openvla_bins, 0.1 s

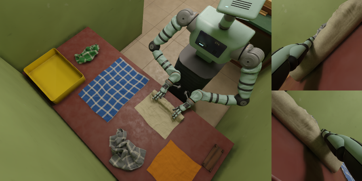R 189 45 1277, -35 65 67, -65 35 -68, 24, tips 40 89 62, 23 120 82, 3 129 85. L 318 173 1221, -36 64 67, 64 -35 68, 24, tips 46 -87 63, 22 -119 83, 3 -129 85. Base. Camera 1178, 1 -40 -91

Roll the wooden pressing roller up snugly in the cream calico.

130 127 128 128 128 128 80 128 128 128 128 128 128 128 128 128 129 126 129 128 128 128 79 128 128 128 128 128 128 128 128 128 128 128 128
